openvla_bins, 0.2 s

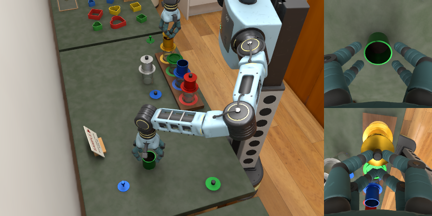R 40 -355 1580, 0 67 75, 91 -30 27, 10, tips 19 -14 130, 19 13 130, -19 4 131, -19 -7 131. L -50 178 1268, 0 67 75, -99 -8 8, 52, tips 19 34 131, 19 -34 131, -19 -34 131, -19 34 131. Base. Camera 1128, 0 -67 -74

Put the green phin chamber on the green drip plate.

128 133 134 128 128 128 0 128 128 128 128 128 128 128 128 128 128 128 128 128 134 134 128 128 128 98 128 125 128 128 131 128 128 131 128 128 125 128 128 128 128
